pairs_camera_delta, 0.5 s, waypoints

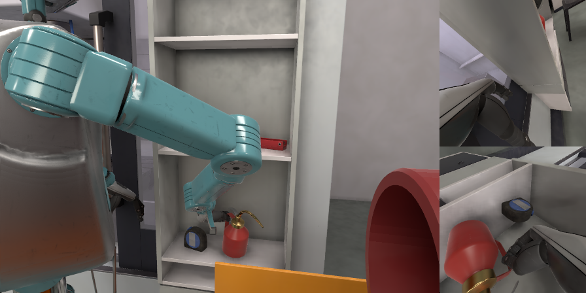R 19 226 963, 75 24 61, -65 34 68, 0, tips 23 42 123, 21 55 126, 4 44 121. L -323 247 1005, -9 99 14, -83 0 -56, 96, tips 15 12 123, 21 -106 124, 4 -106 125. Camera 514, 1 -98 -20

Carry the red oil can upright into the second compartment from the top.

R: position x=+0 y=-6 z=-6 rotation rx=-1.4 ry=+0.2 rz=-0.9 grip=+1 thumb thumb_x=-9 thumb_y=+28 thumb_z=-15 index index_x=-2 index_y=-29 index_z=-16 middle middle_x=+1 middle_y=-3 middle_z=-2 | L: position x=+0 y=+0 z=+0
